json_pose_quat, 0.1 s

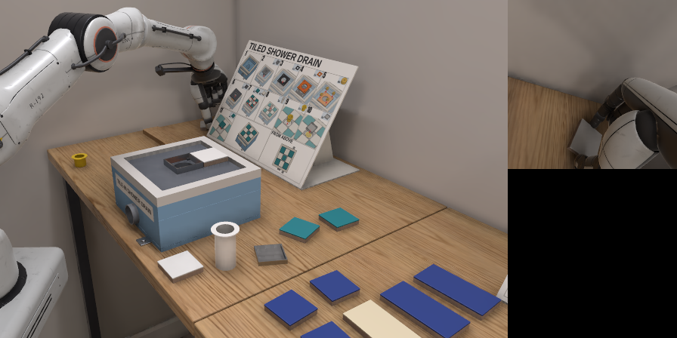R 857 -333 21, 1 -18 -98, 100 6 0, 32, tips 21 29 176, 21 103 178, 9 62 92, -14 58 82, -30 58 74. Base. Camera -554 -417 492, 91 -4 -41, -3 -100 1
{"arm": {"position": [0.857, -0.333, 0.021], "rotation": [0.066, 0.683, 0.724, -0.062], "gripper": 0.032, "thumb": [0.021, 0.029, 0.176], "index": [0.021, 0.103, 0.178], "middle": [0.009, 0.062, 0.092], "ring": [-0.014, 0.058, 0.082], "little": [-0.030, 0.058, 0.074]}, "base": [0.000, 0.000, 0.000]}

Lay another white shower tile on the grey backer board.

{"arm": {"position": [0.857, -0.333, 0.036], "rotation": [0.066, 0.684, 0.724, -0.061], "gripper": 0.017, "thumb": [0.022, 0.041, 0.174], "index": [0.022, 0.091, 0.175], "middle": [0.009, 0.063, 0.090], "ring": [-0.015, 0.059, 0.080], "little": [-0.030, 0.059, 0.073]}}
